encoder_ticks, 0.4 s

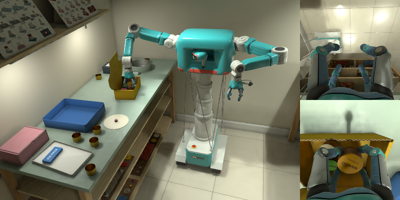R joints -4 109 -25 110 100 -56 47, 293 -556 92, 0 1 -100, 82 -57 -1, 52, tips 0 -32 123, 33 0 123, 0 33 123, -33 0 123. L joints 75 67 -71 111 -88 86 104, 432 268 171, -1 0 -100, 72 69 0, 68, tips 0 41 123, 41 0 123, 0 -40 123, -40 0 123. Torso joints 459. Base. Camera 1977 324 1084, -79 -34 -52, -35 93 -8
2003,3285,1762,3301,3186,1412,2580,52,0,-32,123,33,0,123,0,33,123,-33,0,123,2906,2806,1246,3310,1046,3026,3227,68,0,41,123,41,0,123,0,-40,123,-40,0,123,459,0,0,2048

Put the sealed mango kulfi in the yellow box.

2030,3146,1732,3259,3052,1378,2610,37,0,-21,119,17,2,118,0,17,118,-17,2,118,2906,2806,1246,3310,1046,3025,3227,68,0,41,123,42,0,122,0,-41,123,-41,0,123,459,0,0,2048
